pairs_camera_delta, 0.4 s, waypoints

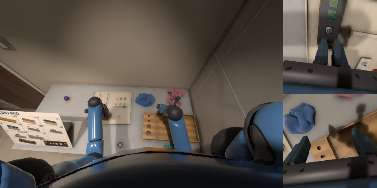R 163 103 739, 2 4 100, 92 39 -3, 94. L -282 173 837, 1 54 84, 2 -84 54, 14. Base. Camera 840, 0 -54 -84

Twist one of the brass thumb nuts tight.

L: position x=+0 y=+0 z=+0 rotation rx=+0.0 ry=+0.9 rz=+1.4 grip=-5 | base forward=+0 left=+0 turn_left=+0.0
